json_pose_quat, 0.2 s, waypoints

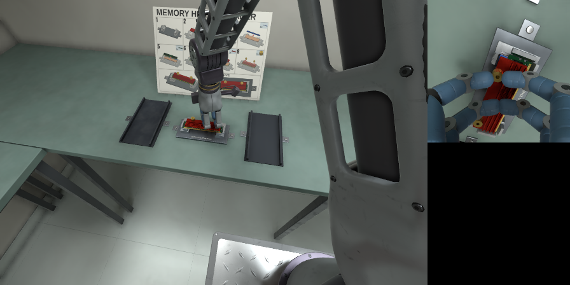R 713 293 39, 0 0 -100, -92 -38 0, 8, tips 19 -13 130, 18 11 131, -18 6 129, -18 -6 129. Camera 272 203 546, 58 10 -81, 17 -98 0
{"arm": {"position": [0.713, 0.293, 0.039], "rotation": [0.003, 0.831, -0.556, 0.001], "gripper": 0.008, "thumb": [0.019, -0.013, 0.130], "index": [0.018, 0.011, 0.131], "middle": [-0.018, 0.006, 0.129], "ring": [-0.018, -0.006, 0.129]}}

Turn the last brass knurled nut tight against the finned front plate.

{"arm": {"position": [0.716, 0.294, 0.038], "rotation": [0.003, 0.782, -0.623, 0.001], "gripper": 0.000, "thumb": [0.019, -0.007, 0.127], "index": [0.018, 0.001, 0.125], "middle": [-0.018, 0.000, 0.126], "ring": [-0.018, 0.000, 0.126]}}
